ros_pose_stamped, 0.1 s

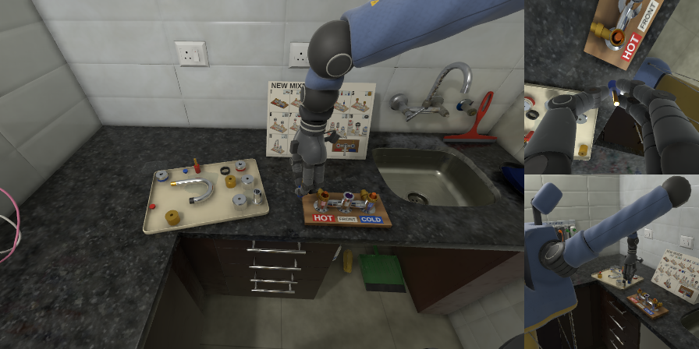R 569 -171 147, -5 4 -100, -97 -23 4, 8, tips 0 -15 176, 15 16 177, -15 15 178. Base. Head -6 44. Camera 138 -14 619, 71 -7 -70, -10 -99 0
pose: {position: {x: 0.5691, y: -0.1709, z: 0.1474}, orientation: {x: 0.783, y: -0.622, z: -0.031, w: 0.002}}
gripper: {position: 0.0080}
thumb: {thumb_x: 0.0000, thumb_y: -0.0149, thumb_z: 0.1758}
index: {index_x: 0.0152, index_y: 0.0162, index_z: 0.1774}
middle: {middle_x: -0.0152, middle_y: 0.0151, middle_z: 0.1777}
base: {forward: 0.0000, left: 0.0000, turn_left: 0.000}
head: {pan: -0.102, tilt: 0.766}

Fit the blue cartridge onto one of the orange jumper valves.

pose: {position: {x: 0.5684, y: -0.2366, z: 0.1541}, orientation: {x: 0.782, y: -0.622, z: -0.030, w: 0.008}}
gripper: {position: 0.0000}
thumb: {thumb_x: 0.0000, thumb_y: -0.0038, thumb_z: 0.1711}
index: {index_x: 0.0152, index_y: 0.0069, index_z: 0.1739}
middle: {middle_x: -0.0152, middle_y: 0.0060, middle_z: 0.1744}
head: {pan: -0.100, tilt: 0.766}
